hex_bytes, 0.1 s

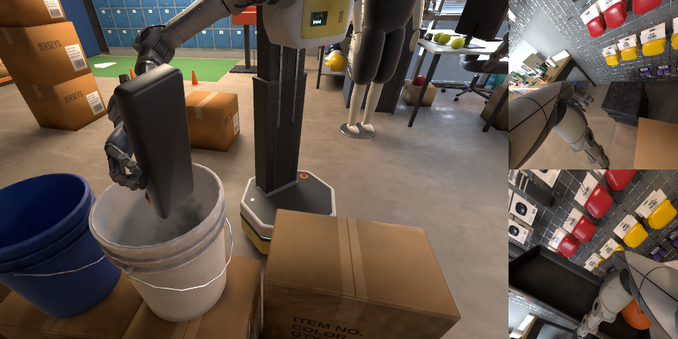R -184 245 383, 89 7 -46, -46 13 -88, 95, tips 9 -8 134, 25 103 137, 6 102 136, -11 103 131. L 504 135 479, 0 100 0, -54 0 84, 104, tips 9 10 133, 25 -112 135, 6 -113 135, -11 -113 131. Camera 1231, -1 59 81, 100 2 0

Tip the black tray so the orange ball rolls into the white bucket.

7E180B7D581285A8033B9800800800800800800800800800800800800800800800800800800000800800800800800800800800800800800800
